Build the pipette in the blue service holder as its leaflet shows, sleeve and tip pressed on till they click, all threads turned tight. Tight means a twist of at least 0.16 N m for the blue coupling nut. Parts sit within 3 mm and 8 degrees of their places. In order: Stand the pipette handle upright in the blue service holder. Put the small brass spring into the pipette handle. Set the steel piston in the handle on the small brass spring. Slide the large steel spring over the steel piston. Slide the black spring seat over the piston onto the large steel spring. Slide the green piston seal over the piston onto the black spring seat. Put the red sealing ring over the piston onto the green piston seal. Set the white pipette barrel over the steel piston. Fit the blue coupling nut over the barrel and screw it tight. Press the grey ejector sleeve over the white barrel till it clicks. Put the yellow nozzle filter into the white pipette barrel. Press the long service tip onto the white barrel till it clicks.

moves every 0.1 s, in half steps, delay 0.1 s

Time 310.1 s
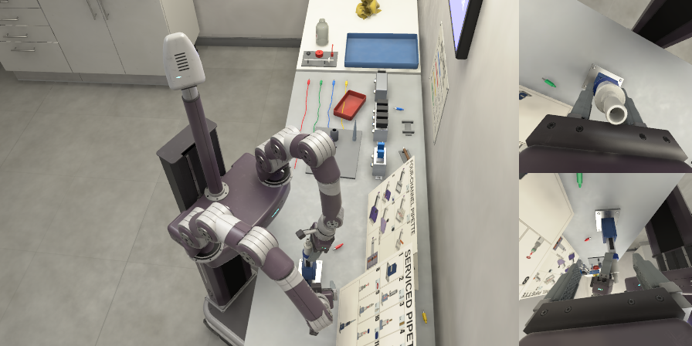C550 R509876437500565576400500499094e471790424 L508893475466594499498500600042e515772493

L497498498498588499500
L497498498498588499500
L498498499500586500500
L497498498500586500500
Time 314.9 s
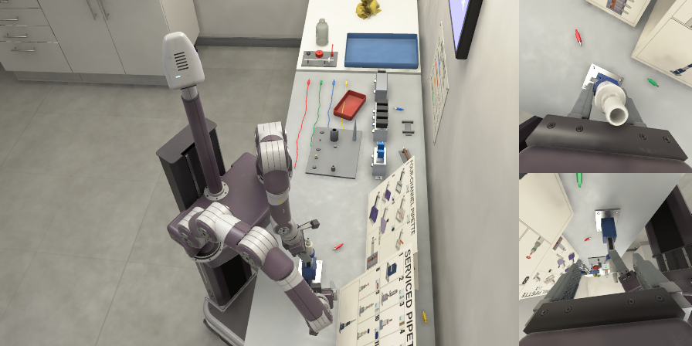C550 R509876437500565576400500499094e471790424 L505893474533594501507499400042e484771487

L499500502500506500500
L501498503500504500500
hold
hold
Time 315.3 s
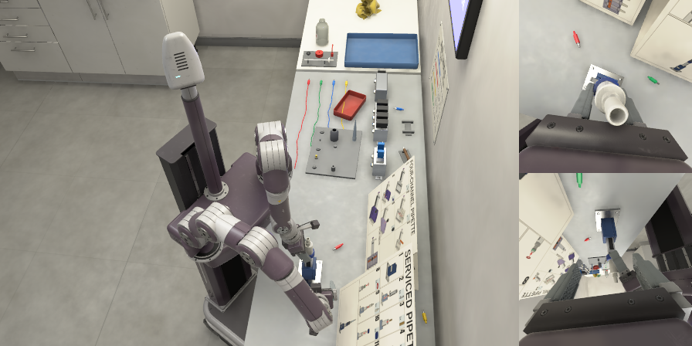C550 R509876437500565576400500499094e471790423 L505893475534594500503499400042e484771487

hold
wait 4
L501498503498504499500
L499498504498506499500
L501498503500506500500
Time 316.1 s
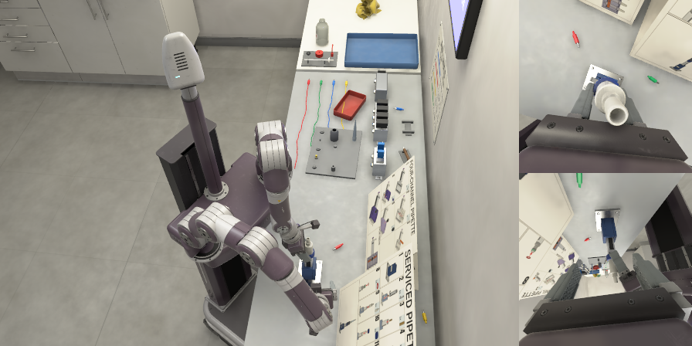C550 R509876437500565576400500499094e471790424 L505893475534594499502499400042e484771488

hold
L501500503500504500500
hold
hold
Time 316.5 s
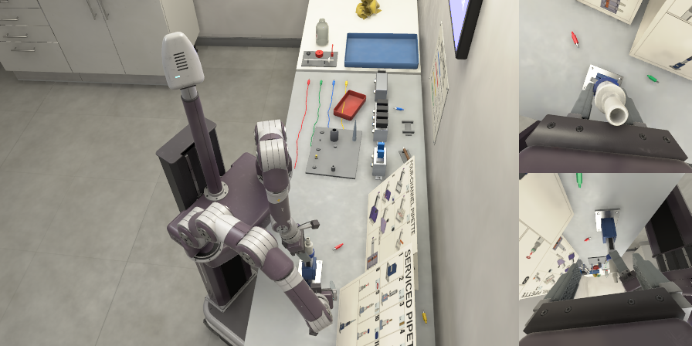C550 R508876437500565576400500499094e471790423 L505893475534594499501498400042e484771488

hold
L501498503500504500513
hold
hold
hold
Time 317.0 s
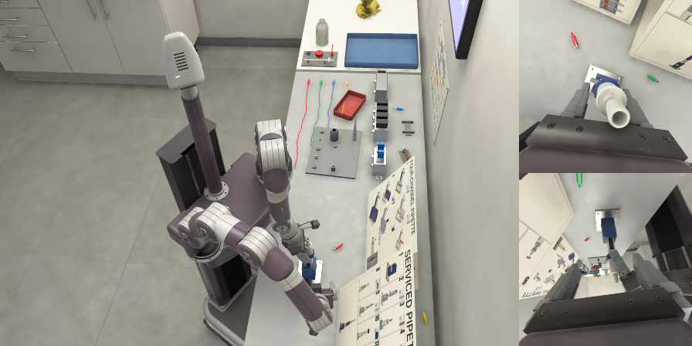C550 R509876437500565576400500499094e471790423 L505893475534594498499499400055e484771488

hold
L499500502
hold
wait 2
L499498502500476500500
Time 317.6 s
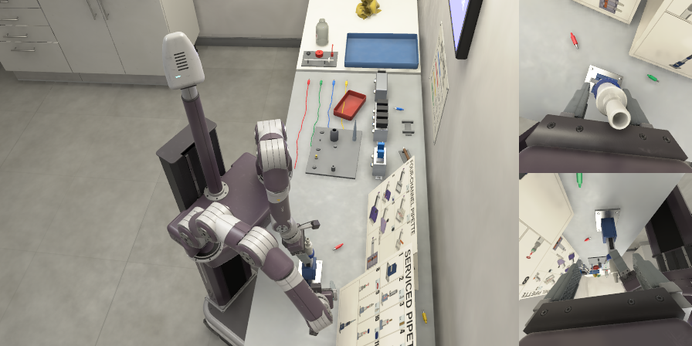C550 R509876437500565576400500499094e471790424 L505893475534594498499499400055e484771488

L500498500500448500500
L501498498500420500500
L501498496500402500500
L502500497499392502500
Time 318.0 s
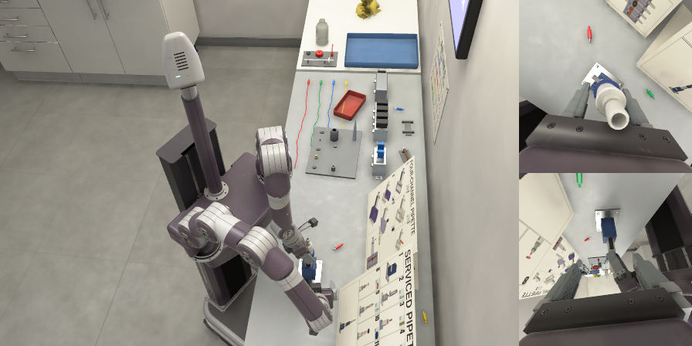C550 R509876437500565576400500499094e471790424 L505893474532594512539499408055e484771484

L501500498499390502500
L502500501500390500500
L502498501500392500500
L502498501499390502500
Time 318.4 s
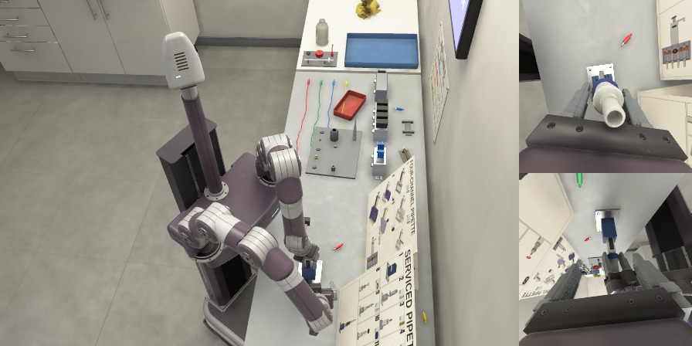C550 R509876437500565576400500500094e471790424 L506893473514594530593498463055e491773480

L503498502499392502500
L503494502500392500500
L503488502500390500500
L504482505499392502500
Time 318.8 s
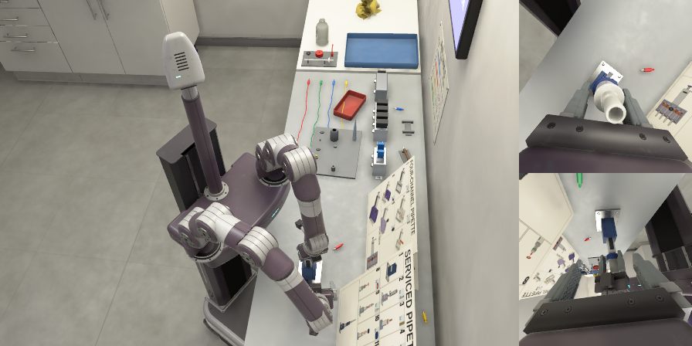C550 R509876437500565576400500500094e471790424 L507892473488594530592499540055e502775481

L503480507499394502500
L500478507500392500500
L500476507500392500500
L500476507500392500500
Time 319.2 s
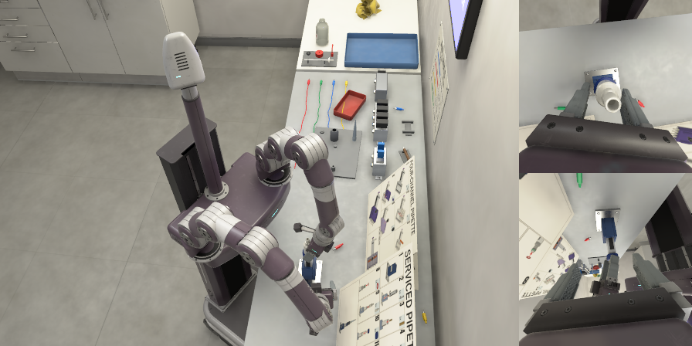C550 R509876437500565576400500500094e471790424 L508888474470595512537500593055e510771489

L501476506500392500500
L498476506500392500500
L496478507499396502500
L496480507499410502500
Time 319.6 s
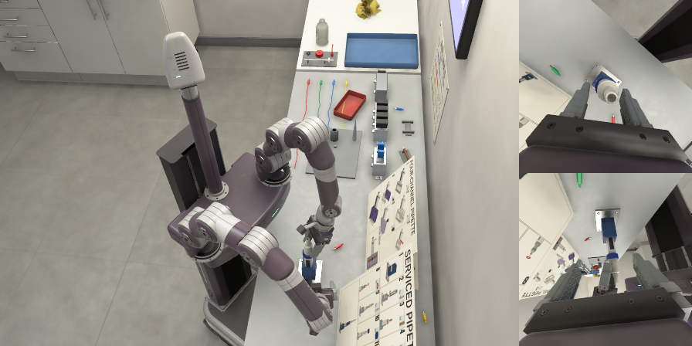C550 R509876437500565576400500499094e471790424 L508884476470594487461500592055e511764500

L497484505500428500500
L498490503500450500500
L497494501500470500500e490494508
L498496499500486500500
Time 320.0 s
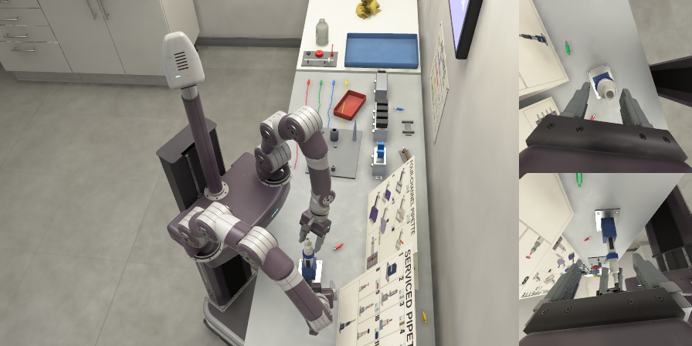C550 R509876437500565576400500499094e471790423 L508881476479594474423500564055e507760507

hold
L499498502
hold
L501496506
L515484527498500499500
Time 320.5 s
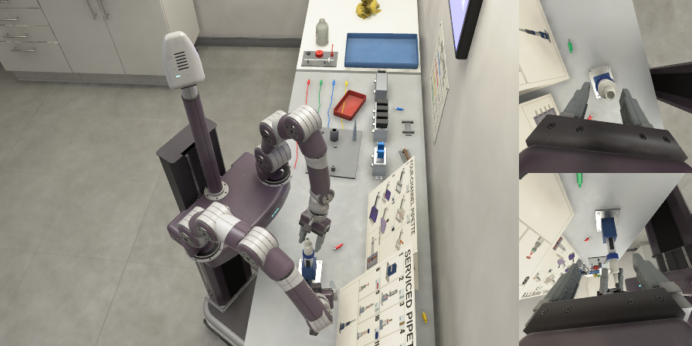C550 R509876437500565576400500499094e471790423 L508881476480594473421500561055e506760507

L530474552498496499500
Re501502498 L535486570500482500500e507490561
L532504582499468502500
L530514585499462502500
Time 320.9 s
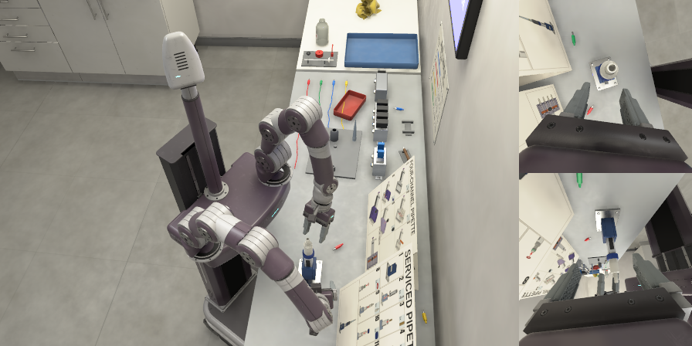C550 R509876437500565576400500499094e471790423 L513877485481594471418501557055e507757516

L528516584497462501500
L527518586499460502500
L528516587500460500500
L530516585500460500500
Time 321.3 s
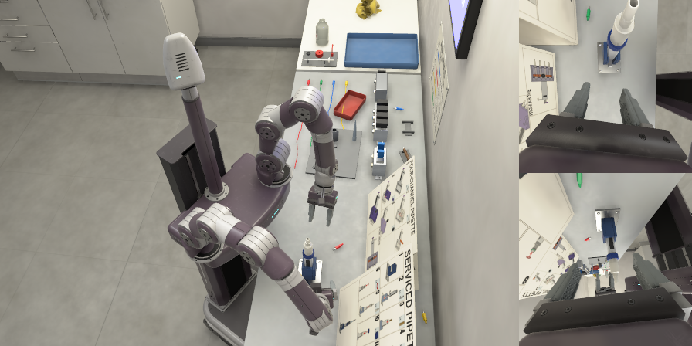C550 R509876437500565576400500500094e471790423 L519881503488593465405500532055e511760528

L530516585498462499500
L530516588498462499500
L530516588498460499500
L530514588500460500500
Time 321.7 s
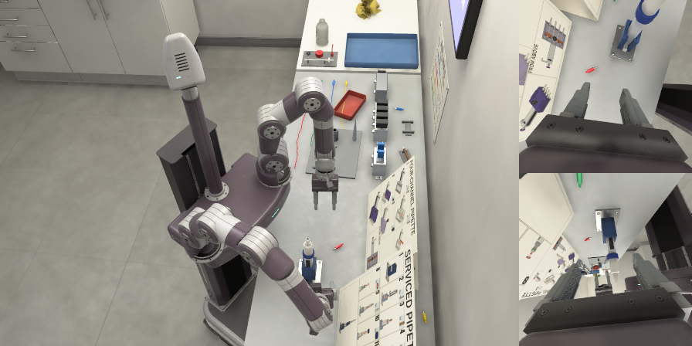C550 R509876437500565576400500499094e471790423 L526884520498592461400501505055e514763542

L528514587500460500500
L529514589498460499500
L526514590498460499500
L525514592498460499500
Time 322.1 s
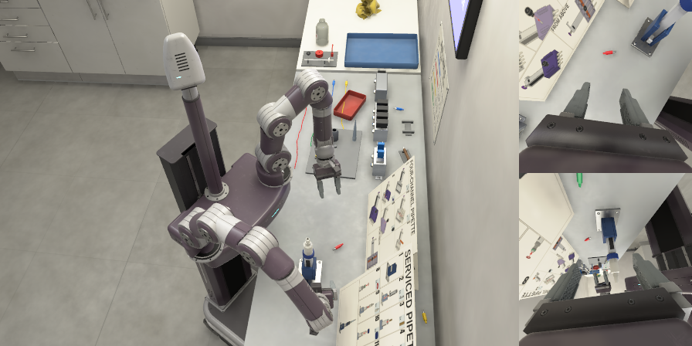C550 R509876437500565576400500499094e471790423 L532887538510591460403500477055e515766557

L523514591500460500500
L522516592498460499500
L522514592498460499500
L519514593499460497500
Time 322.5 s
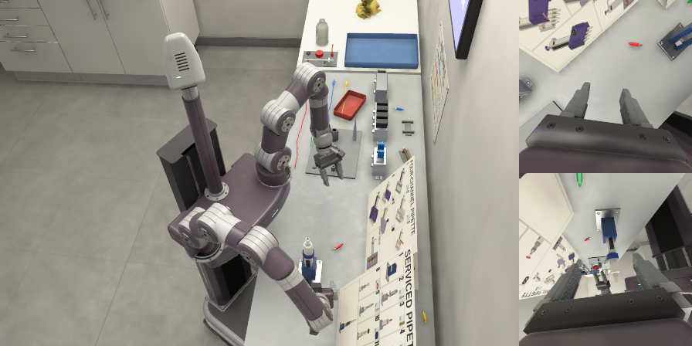C550 R509876437500565576400500499094e471790423 L537890557521590462413500451055e514770570

L517514593499460497500
L514514597499460497500
L514514597499460497500
L513514595499460497500
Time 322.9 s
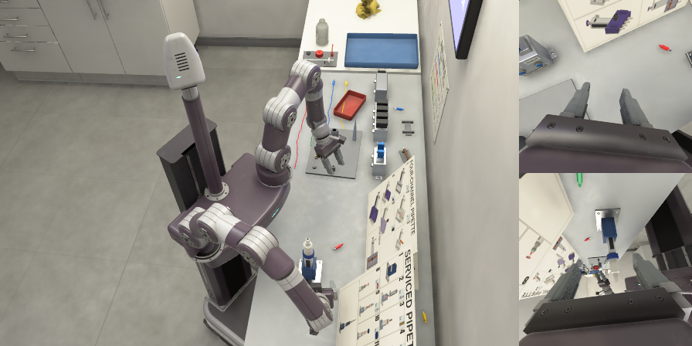C550 R509876437500565576400500499094e471790423 L541894576532589468430500429055e511775581

L510514596499460497500
L509514598501460498500
L509514598501460498500
L507514597499460497500
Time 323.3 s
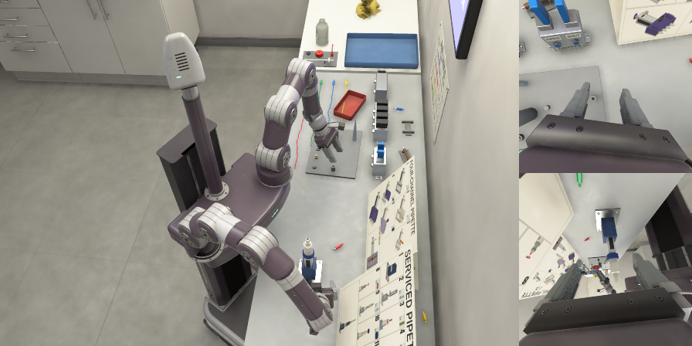C550 R509876437500565576400500499094e471790423 L543897596541588477452500412055e508780590

L507514597501460496500
L507514597501460496500
L506514598502458497500
L506514598502458497500
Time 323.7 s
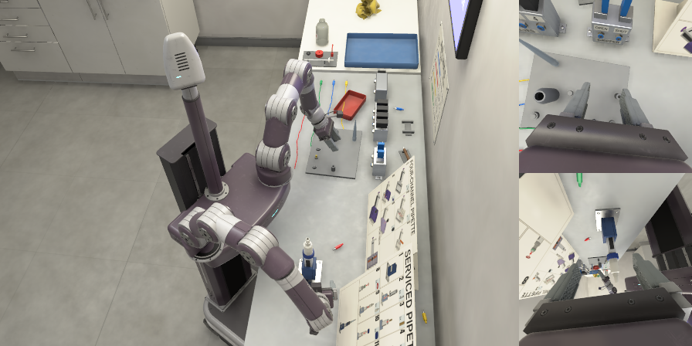C550 R509876437500565576400500499094e471790423 L545900615548587489478500402055e506786597

L506512595502460497500
L505512593501462496500
L506512588502464497500
L503512574501470498500
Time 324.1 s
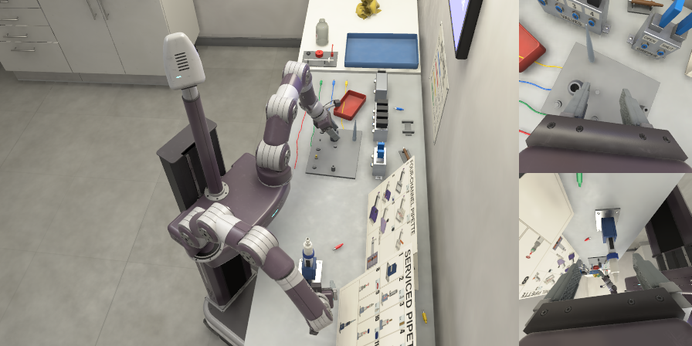C550 R509876437500565576400500499094e471790423 L546903635551586503506500400055e505792602

L502512562501476498500
L501512542501484498500
L501512527
L500510514
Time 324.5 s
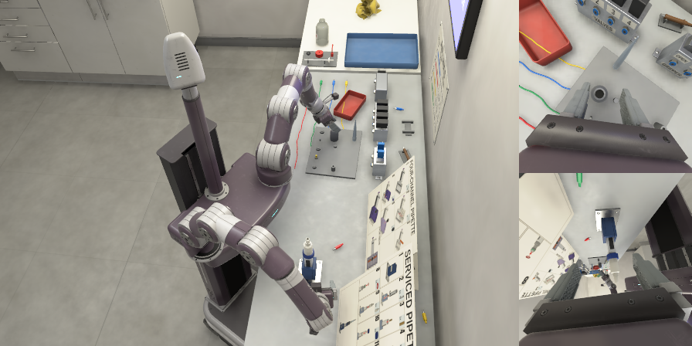C550 R509876437500565576400500499094e471790423 L547906647551586512523499403055e505798606

L499506504
hold
L499500497
L498500499
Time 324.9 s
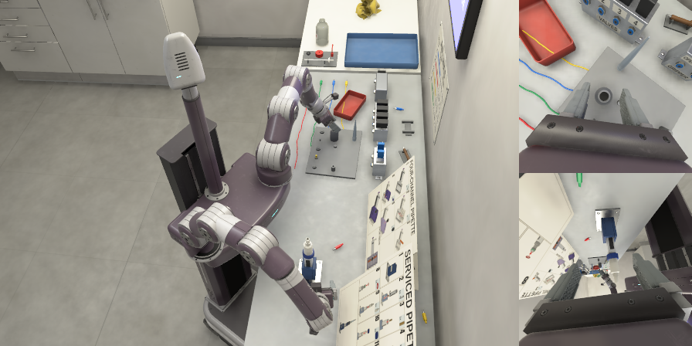C550 R509876437500565576400500499094e471790423 L547908649551585512524500403055e505800607

hold
hold
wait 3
L496498495
hold
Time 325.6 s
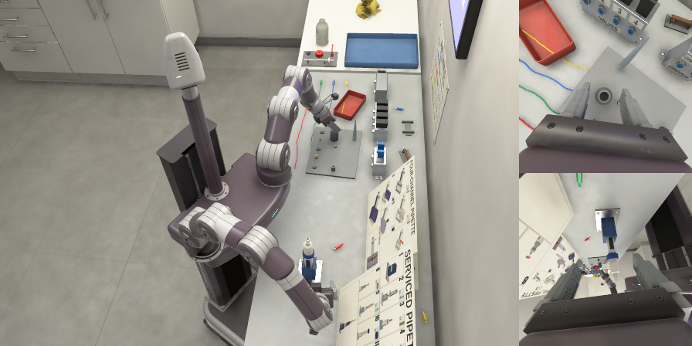C550 R509876437500565576400500499094e471790423 L547908649551585512524500403055e505800607

L498498496
hold
hold
L498512499
L498528499
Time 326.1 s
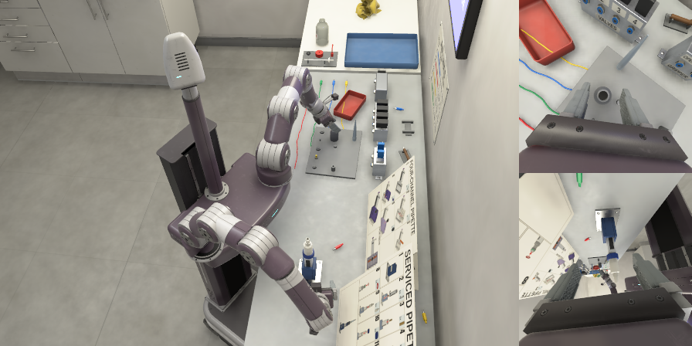C550 R509876437500565576400500499094e471790423 L547908649551585512524500403055e505800607

L498540499
L499542502
L498540499
L498534499
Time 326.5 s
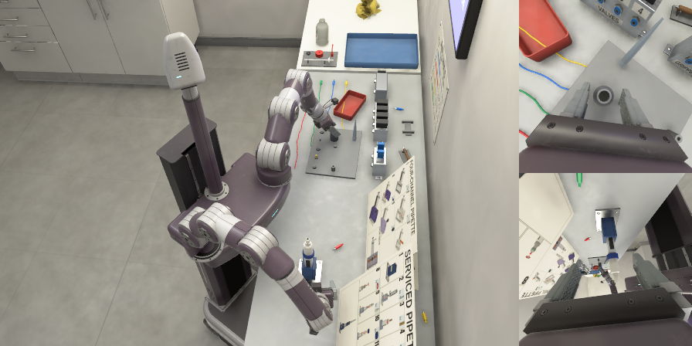C550 R509876437500565576400500499094e471790423 L547916649551585512524500403055e505807608

L498526499
L498518499
L497508501
hold
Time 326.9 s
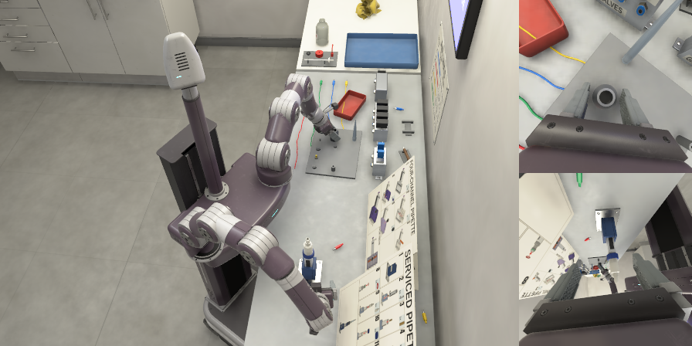C550 R509876437500565576400500499094e471790423 L547922649551585512524500403055e506812609

hold
L498498499500500500474
hold
hold
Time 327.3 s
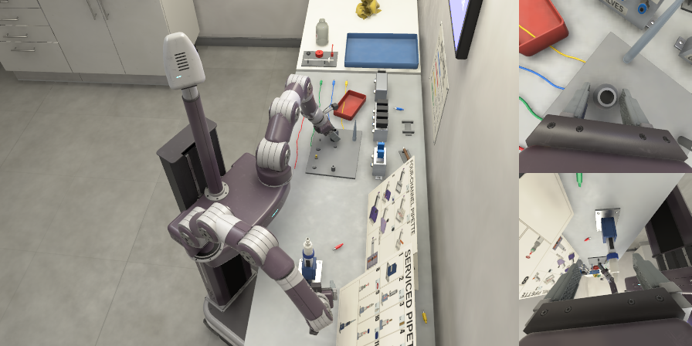C550 R509876437500565576400500499094e471790423 L547923649550585512524500403049e506813609

hold
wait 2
L499464497501504498500
L499432487501510498500
L499426456500522500500
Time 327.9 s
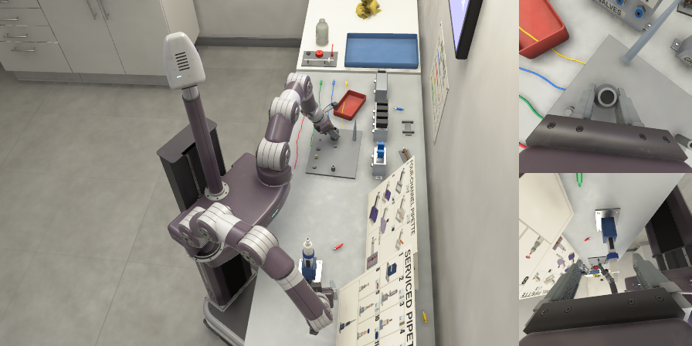C550 R509876437500565576400500499094e471790423 L547918649551585512522500403038e506811609

L499442422499532502500
L500458403499538502500
L501466395498542499500
L501468392498542499500
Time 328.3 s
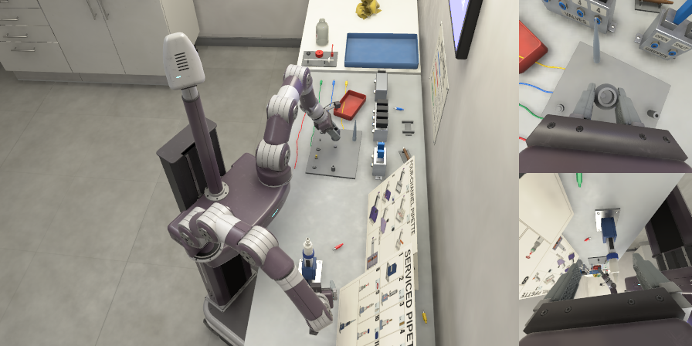C550 R509876437500565576400500499094e471790423 L547907633552586501500501400038e505797604

L499468393498540499500
L498468392497540501500
L499468391497542501500
L498470392498542499500
